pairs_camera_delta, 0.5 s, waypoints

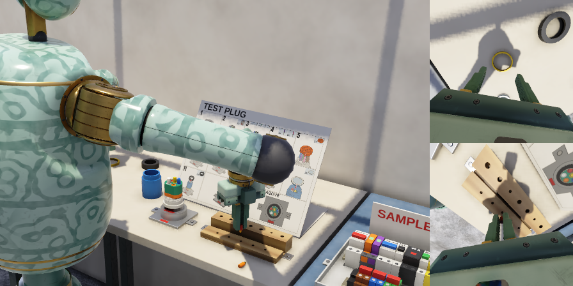R 63 203 1349, -2 93 37, 89 -15 42, 9. L -359 0 1805, -3 93 37, 53 33 -78, 64. Base. Camera 748, 2 -93 -37

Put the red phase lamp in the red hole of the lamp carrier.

R: position x=-126 y=-125 z=+67 grip=-3 | base forward=+0 left=+0 turn_left=+0.0
